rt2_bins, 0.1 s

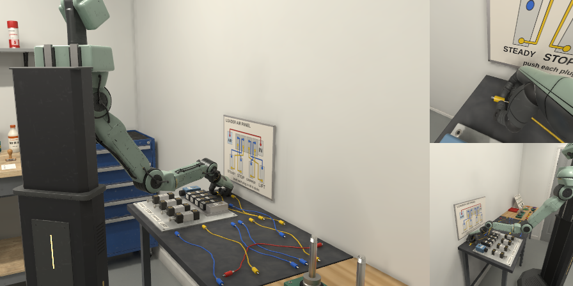R 767 -280 -11, 35 33 -87, 68 -73 0, 0, tips 23 41 127, 25 68 130, 8 52 87, -13 48 77. Base. Camera -1187 -768 651, 95 24 -19, 25 -97 0

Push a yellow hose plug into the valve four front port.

0 128 128 134 128 127 128 254 128 128 128 128 128 128 128 128 126 128 128 127 128 128 128
